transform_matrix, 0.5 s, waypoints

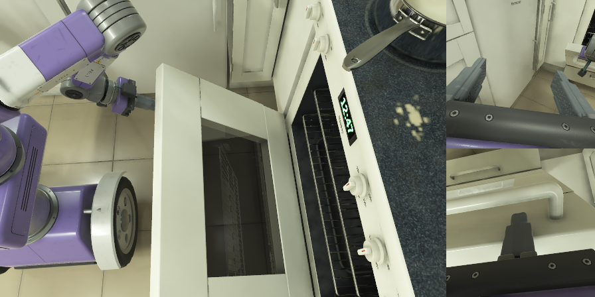R 255 -441 559, 0 -79 -62, 100 1 0, 0. L 363 40 760, 50 -85 -17, -86 -47 -19, 94. Camera -252 -621 1363, 40 -2 -92, -6 -100 -1
right matrix: -0.009 1.000 0.005 0.255 0.617 0.009 -0.787 -0.441 -0.787 -0.004 -0.617 0.559; gripper: 0.000
left matrix: -0.083 -0.860 0.503 0.363 -0.239 -0.473 -0.848 0.040 0.967 -0.190 -0.166 0.760; gripper: 0.094

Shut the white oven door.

right matrix: -0.005 1.000 0.002 0.260 0.635 0.005 -0.773 -0.531 -0.773 -0.003 -0.635 0.639
left matrix: -0.082 -0.860 0.503 0.363 -0.240 -0.473 -0.848 0.040 0.967 -0.190 -0.167 0.760
